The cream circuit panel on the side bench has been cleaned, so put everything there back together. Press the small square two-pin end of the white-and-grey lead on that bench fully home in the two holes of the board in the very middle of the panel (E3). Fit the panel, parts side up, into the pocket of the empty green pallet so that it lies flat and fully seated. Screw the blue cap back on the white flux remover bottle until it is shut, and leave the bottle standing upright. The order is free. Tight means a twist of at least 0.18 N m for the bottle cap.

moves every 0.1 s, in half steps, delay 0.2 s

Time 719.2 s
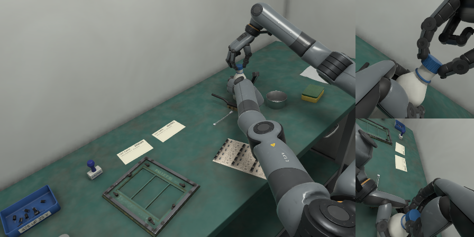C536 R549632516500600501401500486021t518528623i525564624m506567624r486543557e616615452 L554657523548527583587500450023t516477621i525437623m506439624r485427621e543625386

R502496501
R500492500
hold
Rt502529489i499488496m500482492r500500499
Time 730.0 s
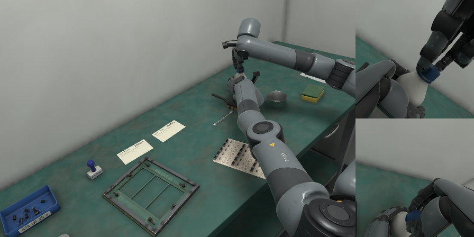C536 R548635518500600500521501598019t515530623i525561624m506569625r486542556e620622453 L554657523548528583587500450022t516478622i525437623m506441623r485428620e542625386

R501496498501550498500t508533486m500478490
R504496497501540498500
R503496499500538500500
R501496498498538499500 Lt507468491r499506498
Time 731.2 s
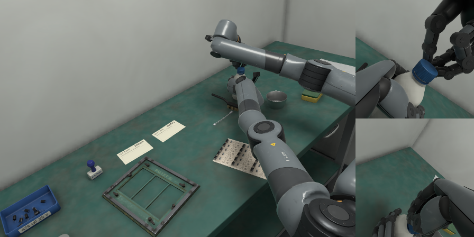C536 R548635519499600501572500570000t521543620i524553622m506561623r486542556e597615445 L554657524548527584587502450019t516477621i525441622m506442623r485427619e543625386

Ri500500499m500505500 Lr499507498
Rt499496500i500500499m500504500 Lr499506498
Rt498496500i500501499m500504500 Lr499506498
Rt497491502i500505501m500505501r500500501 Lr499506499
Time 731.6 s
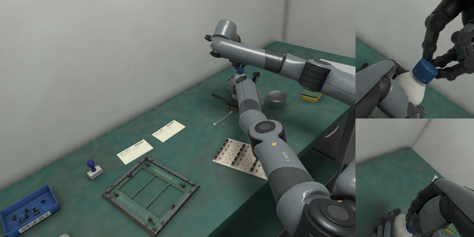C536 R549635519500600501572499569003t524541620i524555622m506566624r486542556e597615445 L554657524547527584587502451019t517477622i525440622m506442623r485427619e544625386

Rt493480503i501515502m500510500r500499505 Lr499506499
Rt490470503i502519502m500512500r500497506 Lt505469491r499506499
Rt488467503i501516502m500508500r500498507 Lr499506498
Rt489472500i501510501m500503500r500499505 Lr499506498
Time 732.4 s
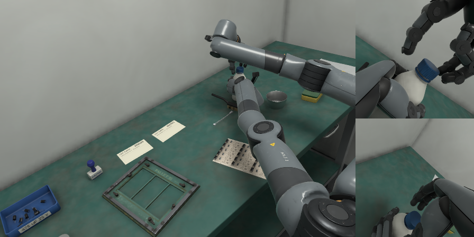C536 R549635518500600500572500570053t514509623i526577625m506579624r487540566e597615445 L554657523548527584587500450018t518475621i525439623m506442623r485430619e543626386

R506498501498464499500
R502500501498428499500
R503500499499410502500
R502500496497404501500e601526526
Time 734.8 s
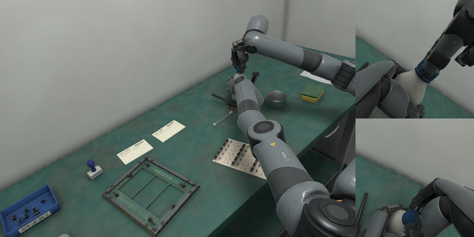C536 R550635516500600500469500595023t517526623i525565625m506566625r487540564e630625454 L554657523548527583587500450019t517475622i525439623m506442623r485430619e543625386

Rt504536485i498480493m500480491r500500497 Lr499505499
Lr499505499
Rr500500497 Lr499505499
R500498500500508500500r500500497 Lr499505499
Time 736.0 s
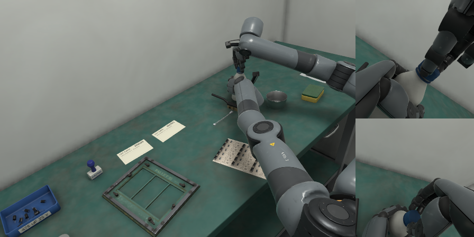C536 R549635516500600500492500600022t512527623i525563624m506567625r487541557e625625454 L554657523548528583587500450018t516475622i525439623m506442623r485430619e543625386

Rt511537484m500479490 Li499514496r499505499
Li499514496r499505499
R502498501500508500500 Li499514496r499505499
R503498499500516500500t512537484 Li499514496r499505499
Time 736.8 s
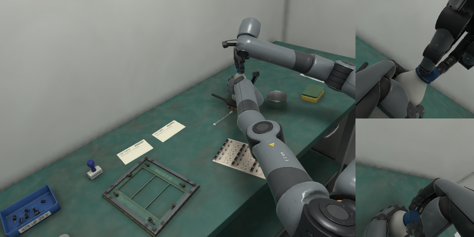C536 R550635517500600500505500600022t513526623i525564625m506566625r486543556e623624453 L554657523548528583586500449018t516475621i525439623m506442623r485430619e542625386

Li499514496r499505499
Rt513537484 Lt506470491i499514496r499505499
R501498498500504500500 Li499514496r499505499
R501498498500512500500 Li499514496r499505499
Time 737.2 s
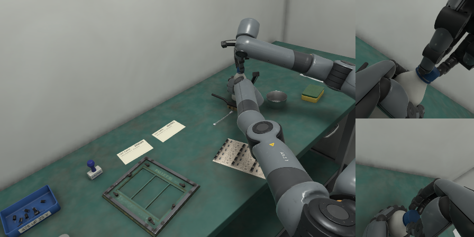C536 R550635517500600500505500600022t514526623i525564625m506566625r486543556e623624453 L554657523548528583586501450018t516475622i525439623m506442623r485430619e542625386

R500498500500518500500 Li499514496r499505499
R500498500500514500500 Lr499505499
Li499514496r499505498
Li499514496r499505498
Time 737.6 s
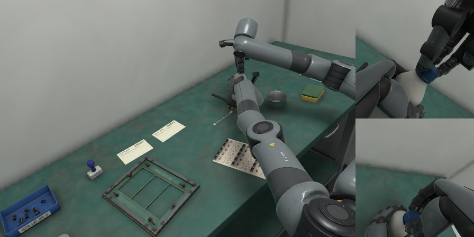C536 R550635517500600500513500599022t516526623i525563625m506566625r486543556e621623453 L554657523549528583586501449018t516476622i525439623m506442623r485430619e542625386

Li499514496r499505499
Rt509529490i499486495m500484493 Lt505477494i500511497m500504498r499503499
Rt503510498i500495499m500494498 Lt502492499i500504499m500501500r500501500
Rt500499500i500501500m500501500 Lt500501500i500499500m500499500r500499500
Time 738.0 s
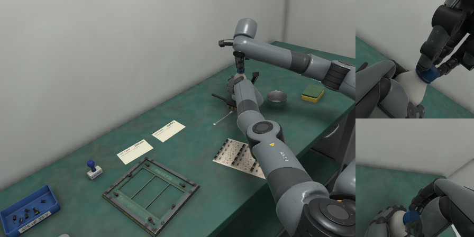C536 R550635517500600500513500599022t515526623i525563625m506566625r486543556e621623453 L554657523549528583586501449019t516476622i525439623m506442623r485430619e542625386

Rm500501500 Lt500501500i500499500m500499500r500499500
Rt501499500i500502500m500501500 Li500498500m500498500r500498500
Rt501499500i500502500m500502500 Lt501500500i500498500m500497500r500497500
Rt501495500i501506500m500505500r500499502 Lt501504500i501493500m500492500r499494500
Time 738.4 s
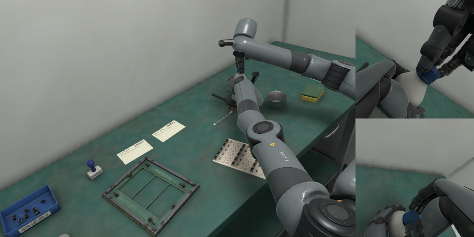C536 R550635517500600500514500599027t515524624i525566625m506568625r486543556e621623453 L554657523548528583587500450024t516480622i525436623m506441623r485429619e543625386

Rt501490499i501512499m500510499r500499505 Lt501512501i502484501m500484501r499488501
Rt501490499i501515499m500511499r500497506 Lt501519501i502478501m500479501r499483501
Rt501494500i501509500m500507500r500498506 Lt500519501i502478501m500477501r499484501
Rm500503500r500499505 Lt500518501i502480500m500479501r498481501
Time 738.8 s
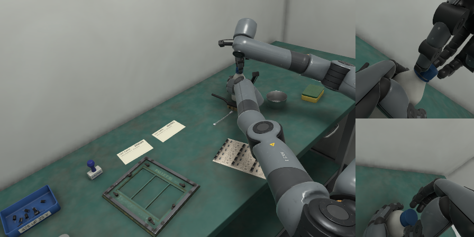C536 R550635517500600500515500599045t516516623i526577624m506577624r487541561e621623453 L553657523548528583587500450050t517490623i526421624m506425624r484417620e543625386

Rr500500504 Lt500513500i502481499m500482500r499488500
Ri500499500 Lt500506500i501485498r499491500
Lt501500500i501490498r500498500
R501496498 L500498500t500498500i500496499r500501500
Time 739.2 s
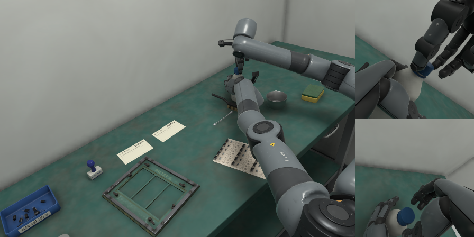C536 R550635517500600500515500599050t517513623i527580625m506580625r487540566e621623453 L553657523548528583587500450093t517509623i529396624m506402625r483399621e543625386

R501480498 L497494496i500502501
R500460500 L495496488i499507502
R504448497504496500500 L490500484i499507502e449496490
R512448495508492502500 L490498484i499505501
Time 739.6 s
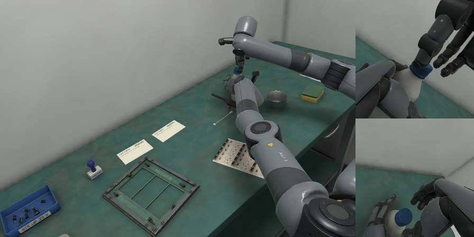C536 R550630517500600500515500599050t517513623i527580625m506580624r487540566e620621453 L553657522548528583587500450092t517506623i529395624m506400624r483400621e538626385

R527462491513486504500 L490494479
R540478487519480507500 L488492474e443488485
R546488485523478507500 L479486462e430478479
R545488482523476507500 L473482451e421468470
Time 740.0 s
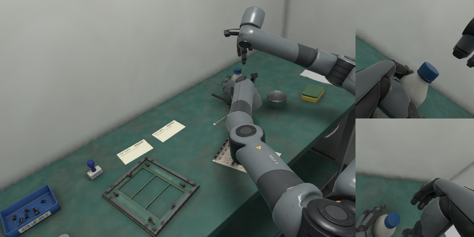C536 R556622515495599513502488599050t517513623i527580625m506580624r487540566e629622454 L550655517548528583587500450090t517507623i528400625m506400624r483400621e526624383

R543488481522476509500 L467480441e418468463
R545490482522476509500e598514482 L467476437496502503500
R547494483523476507500e599504476 L471472432487502507500
R547498481523476507500 L477468430481502511500
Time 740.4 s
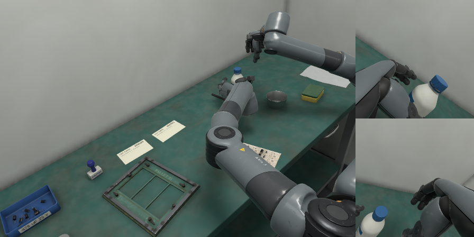C536 R565620512487595527488471595050t517513623i527580625m506580624r487540566e651626452 L543652506547529583587500451090t517507623i528400625m506400624r483400621e509617375

R547506481522476509500 L481470435481502511500
R547506481522476509500 L483472445484502510500
R547510481523476507500 L488480461487502509500
R544512479523476507500e577528440 L494486477490500506500
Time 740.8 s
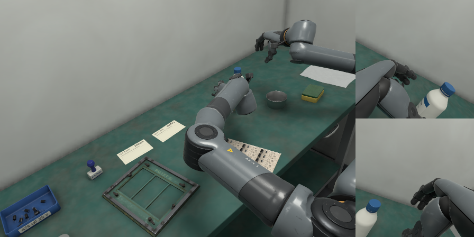C536 R575620508475588541473453584050t517513623i527580625m506580624r487540566e673627443 L538646491545542579587500450090t517507623i528400625m506400624r483400621e499605366

R546514480523476507500 L496492489
R548516484522478509500
R548514484522478509500
R548512484523478507500
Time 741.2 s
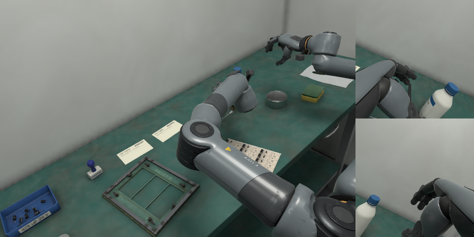C536 R584621503461577550462437568050t517513623i527580625m506580624r487540566e688636429 L537645488543547577587500451090t517507623i528400625m506400624r483400621e498602363

R543512486520480505500
R535510488515484505500
R523506494512490504500
R514504498506494501500
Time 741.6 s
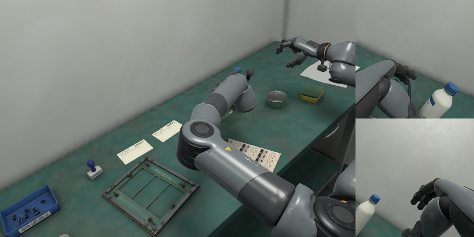C536 R594623500449566555456425549050t517513623i527580625m506580624r487540566e696646415 L537644488544547577587500450090t517507623i528400625m506400624r483400621e498602363

R507502499502498501500
hold
hold
hold
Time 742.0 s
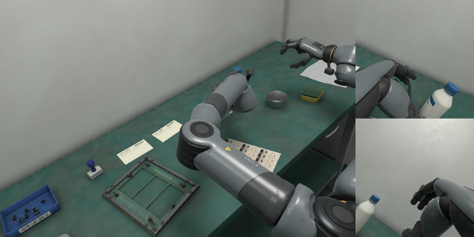C536 R595623500448564556456423547050t517513623i527580625m506580624r487540566e697647413 L537644488544547577587500450090t517507623i528400625m506400624r483400621e498602363

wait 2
R498502499
R497504501500498500500
hold
R500500500
hold
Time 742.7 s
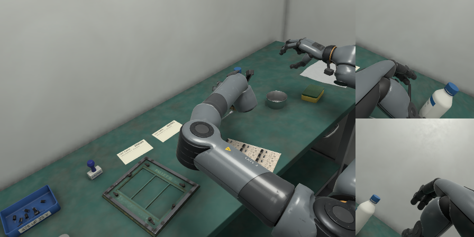C536 R594624500447564555455423546050t517513623i527580625m506580624r487540566e697647413 L537644488544547577587500451090t517507623i528400625m506400624r483400621e498602363

hold
Lt500501500i500499500m500506500r500502500
Lt500503500i500497500m500527494r502518499
Lt500505499i500496499m500549473r504548483
Lt500505499i500496499m500547458r504555459
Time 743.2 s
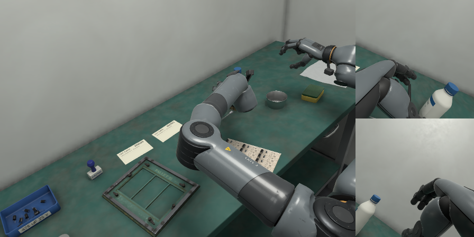C536 R594624500447564555455423547050t517513623i527580625m506580624r487540566e697647413 L537644488544547577587500450087t517508623i529399625m506409624r483405621e498602363

Lm500528462r502538451
Lm500509478r501515466
Lm500503492r500503486
Lm500500494r500501494
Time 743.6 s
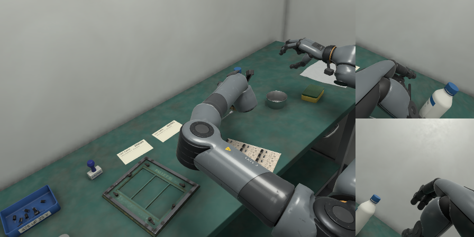C536 R594624500447564555455423547050t517513623i527580625m506580624r487540566e697647413 L537644488544547577587500450070t516512622i529396624m506456581r487459574e498602363

L499500497498500499500t501498501i500503501r500499495
L499502484492500503500t500492502i499508501
L498504468487498507500t500489502i499511501
L498508450479498510500t500487501i499510500
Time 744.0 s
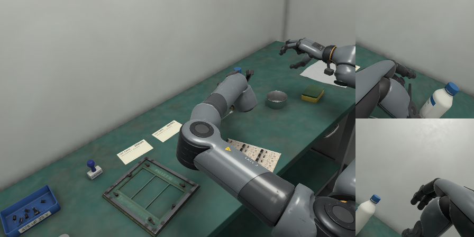C536 R594624500447564555455424547050t517513623i527580625m506580624r487540566e697647413 L537645487543549576587499451066t517511623i528400625m506456575r487460567e497601363

L497512438474496512500
L498512432471496513500i499505494
L498514428468496515500i500509488
L498514428468496515500t500499496i500511484
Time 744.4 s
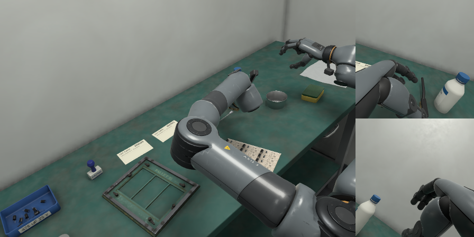C536 R594624500447564555455423546050t517513623i527580625m506580624r487540566e697647413 L536648471535567565589498454045t517497625i527413623m506456575r487459567e495594357

L498514428468496515500t500494491i499510488
L496516427466496514500t500488484i499510494
L496516427466496514500t500489486i499506499
L498514428466496514500t500490491i500505500
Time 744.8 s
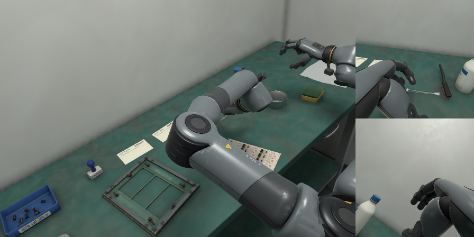C536 R594624500447564555456423547050t517513623i527580625m506580624r487540566e697647413 L535651457526582550590498457032t517490616i527425609m506456575r487459567e494588353

L498516428466494514500t500492498i500501500
L497522429468494515500t500496499i499508498m500500499r500500499e511478496
L497528434468496515500t500499500i500501500m500501500r500501500
L497538438468496515500t500498499
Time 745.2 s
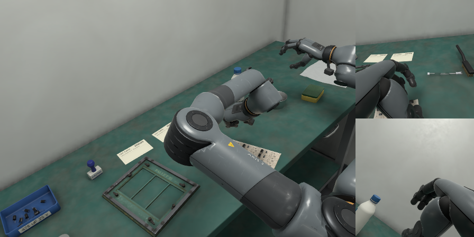C536 R594624500447564555455423547050t517513623i527580625m506580624r487540566e697647413 L534655440515594530592498461019t517479608i526431609m506456575r487459566e496583351

L497548443469496513500t500496499i500503499
R500500500 L498552454472496511500t501489497i499510496m500500497r500500497
L499552466477496511500t500499500i500501500m500499500r500499500
L500540478485498508500i501495502
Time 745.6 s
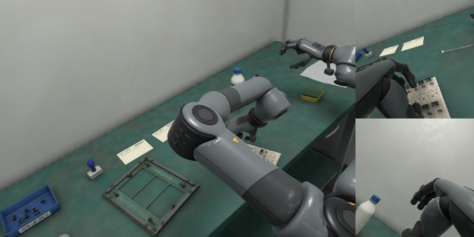C536 R595624500447564555455423547050t517513623i527580625m506580624r487540566e697647413 L533665427505600509593499464012t517475607i526436607m506457574r487460566e498584354

L501524485491498504500m500500502r500500502
L500510491495498502500
hold
hold
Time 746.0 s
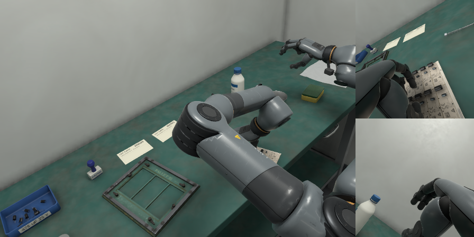C536 R595624500447564555455423547050t517513623i527580625m506580624r487540566e697647413 L533671423500600500594500466016t517476607i526431609m506456575r487460567e499586357

hold
L496514498500502500500
L493526496
L495524497500502500500
L498518499
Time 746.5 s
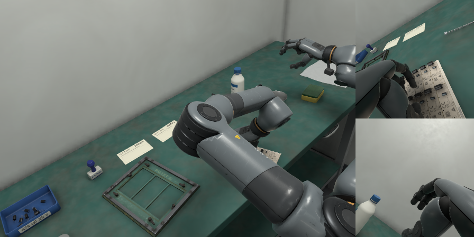C536 R595624500447564555456423547050t517513623i527580625m506580624r487540566e697647413 L532674423500600500594500465016t517476607i526431609m506456575r487460567e499587358

L498514499
L500510500
hold
L500506500
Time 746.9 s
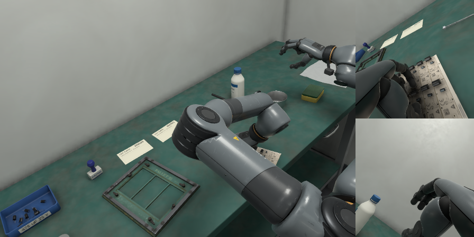C536 R595624500447564555456423547050t517513623i527580625m506580624r487540566e697647413 L532677423500600500594500465016t517476607i526431608m506456575r487460567e499588358

hold
Lt500501501
Li500499501
L500508500
L500510500
Lt500501502i500499502
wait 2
Lt500496501i499504501
hold
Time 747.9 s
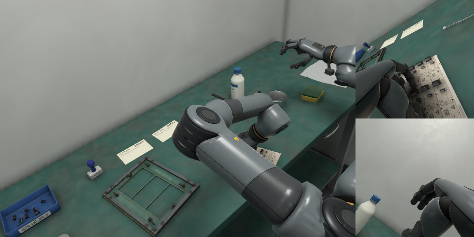C536 R595624500447564555456423546050t517513623i527580625m506580624r487540566e697647413 L532677423500600501594500465016t517476607i526432609m506456575r487460567e499588358

Lt500496500i499505500
Lt500497500i499505500
Li499505500
Lt500498501i500499501
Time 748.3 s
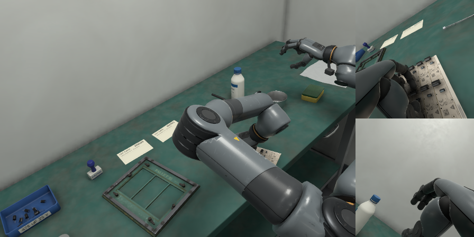C536 R595624500447564555456423546050t517513623i527580625m506580624r487540566e697647413 L532677423500600501594500465009t517472607i525437608m506456575r487460567e499588358

Lt500502500i500500501
Lt501495498i500506497m500500498r500500498
Lt502489496i499513494m500500497r500500497
Lt503483493i499516491
Li499515492m500500497r500500497
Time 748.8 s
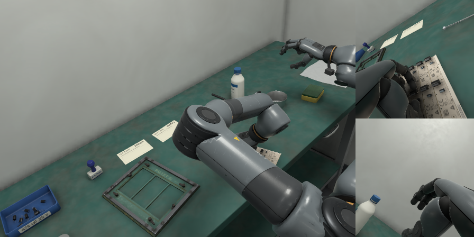C536 R595624500447564555456423547050t517513623i527580625m506580624r487540566e697647413 L532677423500600501594500465007t517471606i525439607m506456573r487460565e499588358

Lt503483494i499516492m500500497r500500497
Lt502486495i499514494m500500497
Lt502489496i499512495m500500497r500500497
Lt501492497i499509496m500500497
L499506497t501495499i499506498r500499498
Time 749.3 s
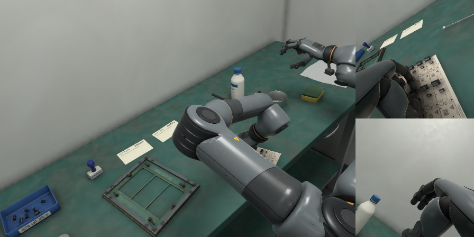C536 R595624500447564555456423546050t517513623i527580625m506580624r487540566e697647413 L532677423500600501594500465006t517470606i525439608m506456569r487460562e499588358

L499500497t501498500i500503500m500499500r500499500
L499492497m500500502r500499502
L499484497m500500503r500500503
L501476498t501497498i500504498
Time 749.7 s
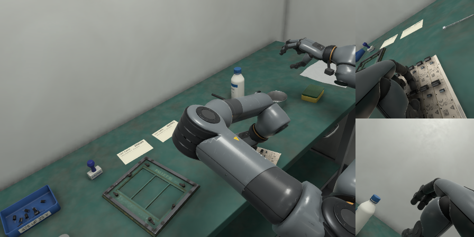C536 R595624500447564555456424547050t517513623i527580625m506580624r487540566e697647413 L532677423500600500594500465007t517471607i525439609m506456567r487459560e499588358

L501474498t501494498i500506498
L500474500t501493497i500507497
L500476500
L500482500t501491496m500500499r500500499
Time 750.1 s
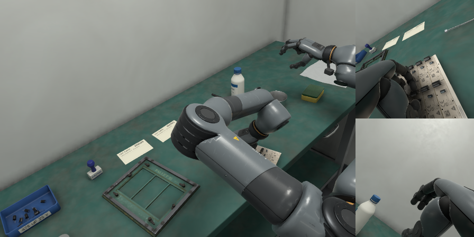C536 R595624500447564555455423547050t517513623i527580625m506580624r487540566e697647413 L532672422500600500594500465007t517472608i525440609m506456570r487459562e498586356

hold
Lt502490496i499508497
L500498500
Lt503489495i499509496m500500499r500500499
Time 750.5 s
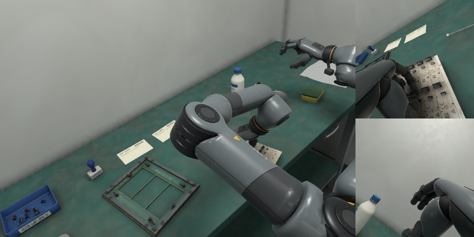C536 R595624500447564555455423547050t517513623i527580625m506580624r487540566e697647413 L532669423500600500594500465007t516471608i525440609m506456569r487459561e498585355

L490492497
L473480491t503487494i499509495m500500499
L450472484501502498500
L428472478499502497500t503486493i499511494m500500499r500499499
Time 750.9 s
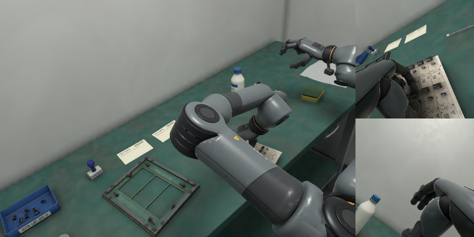C536 R595624500447564555456423547050t517513623i527580625m506580624r487540566e697647413 L530668422500600500594500465006t516471608i525441609m506456568r487459561e497584353

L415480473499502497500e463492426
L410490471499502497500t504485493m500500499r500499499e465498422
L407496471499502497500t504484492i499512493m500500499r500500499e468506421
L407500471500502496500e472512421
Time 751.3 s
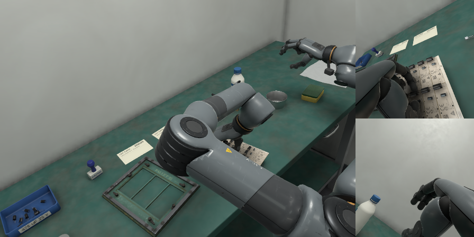C536 R594624500447564555455423546050t517513623i527580625m506580624r487540566e697647413 L514663417502600500593498463006t515471608i525441609m506456567r487458560e489582336

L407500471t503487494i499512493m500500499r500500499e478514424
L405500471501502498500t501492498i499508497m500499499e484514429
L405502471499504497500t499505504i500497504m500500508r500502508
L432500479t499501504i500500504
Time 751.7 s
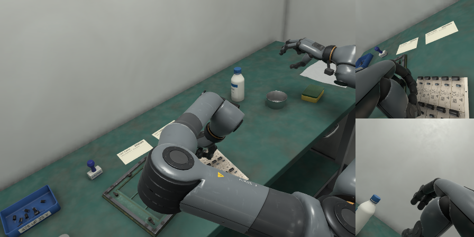C536 R595624500447564555455423546050t517513623i527580625m506580624r487540566e697647413 L493663411504600500592496462000t518460603i524449605m506456566r487458559e484585320

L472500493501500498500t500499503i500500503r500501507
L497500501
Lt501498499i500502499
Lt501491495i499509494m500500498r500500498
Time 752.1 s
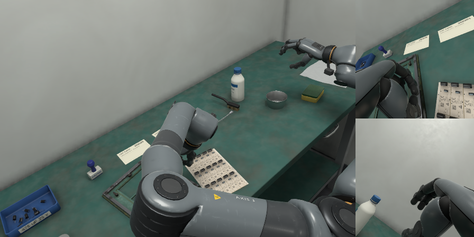C536 R594624500447564555455424546050t517513623i527580625m506580624r487540566e697647413 L482663407506600500592494460000t517461608i524448609m506456574r487460567e482587313

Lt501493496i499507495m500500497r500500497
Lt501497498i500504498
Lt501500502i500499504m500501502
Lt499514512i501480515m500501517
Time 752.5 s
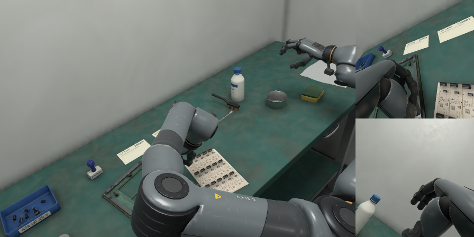C536 R595624500447564555455423547050t517513623i527580625m506580624r487540566e697647413 L482663407506600500592494461000t517459607i524450608m506456572r487460565e482587314

Lt498535517i503460518m500477543r500500501
Lt500547513i504452511m500452549r500500502
Lt501540504i503465501m500443534r500500503
Lt502521498m500460511r500500502
